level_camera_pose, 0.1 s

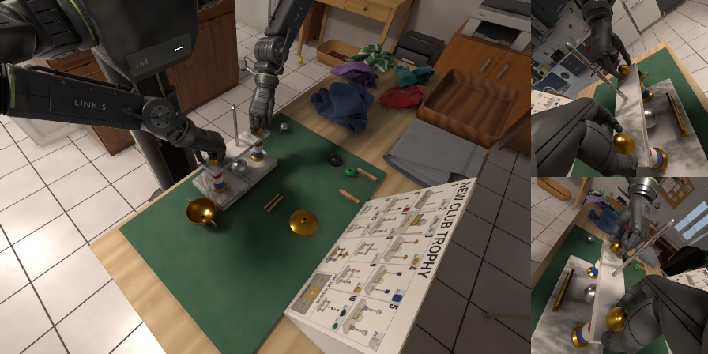R -124 483 428, -1 100 0, 93 1 37, 21, tips 13 16 104, 12 63 105, 6 36 61, -8 34 54, -18 34 47. L -11 481 554, 0 100 1, 25 -1 97, 22, tips 13 -15 105, 12 -63 105, 5 -36 62, -8 -34 55, -18 -33 49. Base. Camera 657, 2 79 61, 100 -3 0
R469621357499600500593501537021t500500500i500500500m500500500r500500500l500500500 L497620389500600501525499597022t500500500i500500500m500500500r500500500l500500500 B500500500

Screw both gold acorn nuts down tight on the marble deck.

R470620356500600500583500556022m500500501r500500501l500500501 L498620389499600500500500600022t501500500l500500501
